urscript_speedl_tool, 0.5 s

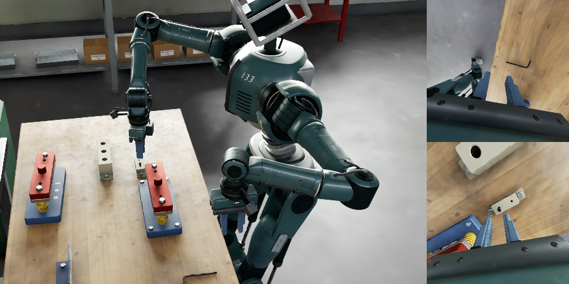R -217 1070 1517, 0 100 0, 7 0 100, 24. L 70 986 1065, 0 100 1, -98 0 -22, 32. Base. Camera 1154, 1 56 83, 100 -2 0

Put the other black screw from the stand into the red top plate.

speedl(in_tool([0.005, 0.007, 0.018, 0.00, 0.00, -0.04]), a=5) # right
rq_move(200) # right
speedl(in_tool([0.000, 0.000, 0.000, 0.00, 0.00, 0.00]), a=5) # left
rq_move(182) # left
set_base([0.000, 0.000, 0.000])
